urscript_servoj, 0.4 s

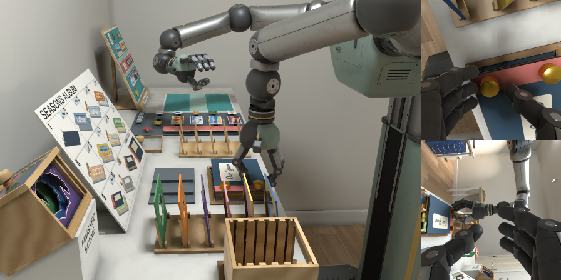R joints 89 33 -106 63 -58 96 17, 531 -92 230, -55 84 -1, -1 0 100, 20, tips 0 -20 145, 23 18 146, 0 18 147, -23 18 147. L joints 111 53 -123 123 -70 2 -44, 433 269 48, 0 0 -100, 94 -35 0, 33, tips 0 26 145, 23 -24 146, 0 -25 147, -23 -24 146. Torso joints 725. Base. Camera 628 1124 471, -9 -93 -35, -100 9 1
servoj([1.5608, 0.5763, -1.8424, 1.1077, -1.0117, 1.6831, 0.2912]) # right
rq_move(215) # right
set_thumb([0.000, -0.020, 0.145]) # right
set_index([0.023, 0.018, 0.146]) # right
set_middle([0.000, 0.018, 0.147]) # right
set_ring([-0.023, 0.018, 0.147]) # right
servoj([1.9446, 0.9301, -2.1390, 2.1543, -1.2274, 0.0404, -0.7596]) # left
rq_move(188) # left
set_thumb([0.000, 0.026, 0.145]) # left
set_index([0.023, -0.024, 0.146]) # left
set_middle([0.000, -0.025, 0.147]) # left
set_ring([-0.023, -0.024, 0.146]) # left
set_torso([0.725])
set_base([0.000, 0.000, 0.0000])

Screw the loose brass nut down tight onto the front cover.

servoj([1.9171, 0.9477, -2.0986, 2.1574, -1.2552, 0.0300, 0.2014]) # left
rq_move(187) # left
set_thumb([0.000, 0.026, 0.144]) # left
set_middle([0.000, -0.025, 0.146]) # left
set_base([0.000, 0.000, -0.0004])
